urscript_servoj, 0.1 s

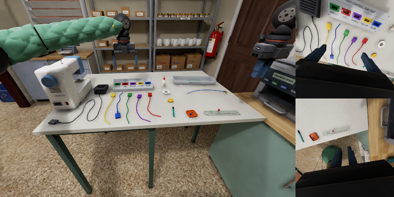R joints 10 114 3 116 117 -91 32, 546 -564 1067, 0 1 -100, -13 -99 -1, 18. L joints 107 22 -91 81 -75 98 -120, 848 -2 1043, 0 0 -100, 0 -100 0, 110. Torso joints 477. Camera 149 -19 1256, 83 -13 -54, -16 -99 0
servoj([0.1765, 1.9975, 0.0460, 2.0161, 2.0491, -1.5819, 0.5512]) # right
rq_move(213) # right
servoj([1.8722, 0.3869, -1.5830, 1.4204, -1.3133, 1.7084, -2.0915]) # left
rq_move(0) # left
set_torso([0.477])

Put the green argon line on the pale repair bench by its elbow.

servoj([0.0275, 2.0396, 0.1344, 1.9729, 2.0668, -1.5085, 0.5987]) # right
servoj([1.8723, 0.3890, -1.5824, 1.4246, -1.3128, 1.7075, -2.0888]) # left
set_torso([0.478])
